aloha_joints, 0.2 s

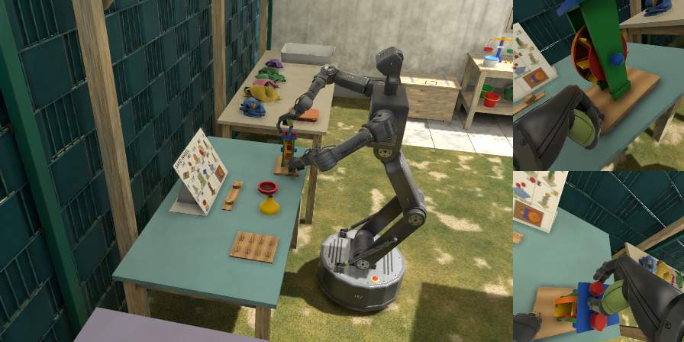R joints 100 15 -108 95 62 -82 105, 535 -35 225, 0 0 -100, 94 -35 0, 36, tips 15 21 124, 24 72 126, 6 72 125, -10 40 63, -22 39 58. L joints 64 36 -107 105 8 -43 102, 452 37 28, 4 -32 -95, -97 23 -12, 0, tips 21 -44 80, 17 -50 125, 6 -44 75, -10 -40 66, -22 -38 60. Torso joints 467. Base. Camera 208 2113 1282, 19 -83 -52, -97 -23 2
[1.121, 0.633, -1.870, 1.834, 0.134, -0.744, 1.783, 0.00, 0.021, -0.044, 0.080, 0.017, -0.050, 0.125, 0.006, -0.044, 0.075, -0.010, -0.040, 0.066, -0.022, -0.038, 0.060, 1.751, 0.266, -1.876, 1.654, 1.080, -1.434, 1.829, 0.37, 0.015, 0.021, 0.124, 0.024, 0.072, 0.126, 0.006, 0.072, 0.125, -0.010, 0.040, 0.063, -0.022, 0.039, 0.058, 0.467, 0.000, 0.000, 0.000]

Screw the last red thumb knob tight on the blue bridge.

[1.107, 0.624, -1.879, 1.806, 0.136, -0.735, 1.783, 0.00, 0.021, -0.044, 0.080, 0.014, -0.063, 0.127, 0.006, -0.044, 0.074, -0.010, -0.040, 0.067, -0.022, -0.038, 0.060, 1.756, 0.408, -1.884, 1.741, 1.037, -1.141, 1.443, 0.38, 0.015, 0.021, 0.124, 0.024, 0.072, 0.126, 0.006, 0.073, 0.125, -0.010, 0.040, 0.064, -0.022, 0.040, 0.059, 0.466, 0.000, 0.000, 0.000]
